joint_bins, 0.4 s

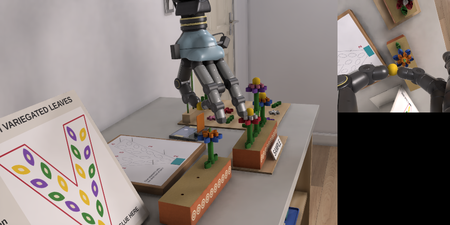R joints -23 50 39 92 -33 52 -78, 521 560 182, -6 2 -100, -88 47 6, 14, tips 0 -22 158, 30 101 173, 0 16 160, -30 100 173. Torso joints 579. Camera 167 1375 442, 46 -84 -29, -89 -46 -7

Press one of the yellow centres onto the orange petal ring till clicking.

123 138 130 123 120 129 111 1 128 128 128 128 128 128 128 128 128 128 128 128 128
